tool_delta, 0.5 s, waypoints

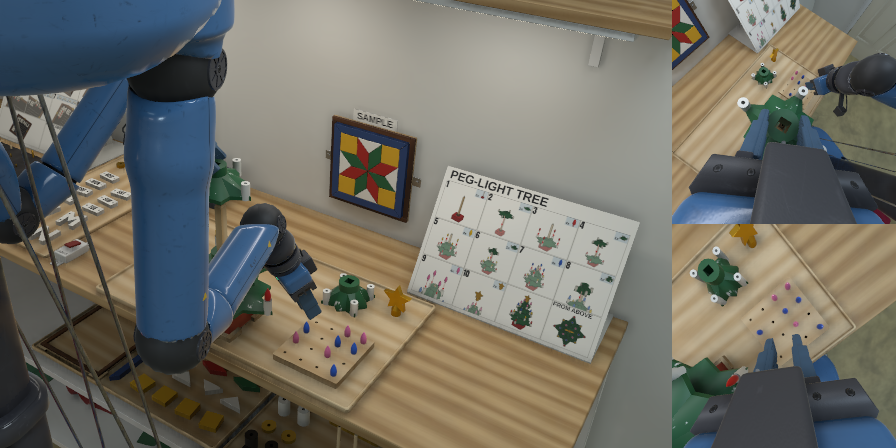R -18 850 1097, 36 91 20, 48 0 -88, 25. L -206 617 1226, 66 74 -7, -11 0 -99, 42. Base. Camera 989, 2 52 85, 100 -4 0

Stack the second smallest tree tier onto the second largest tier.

R500500500 L455504562496500505490 B500500500
